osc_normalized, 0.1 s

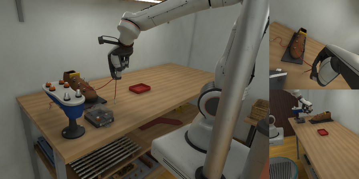R 489 172 152, 0 0 -100, 97 -24 0, 0, tips 24 58 155, 26 75 158, 9 64 92, -14 60 82, -31 59 74. Base. Camera -253 597 445, 75 -55 -37, -58 -82 4

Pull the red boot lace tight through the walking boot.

[0.017, -0.008, -0.044, 0.000, 0.000, -0.011, 1.00, 0.000, 0.000, 0.000, 0.000, 0.000, 0.000, 0.000, 0.000, 0.000, 0.000, 0.000, 0.000, 0.000, 0.000, 0.000, 0.000, 0.000, 0.000]
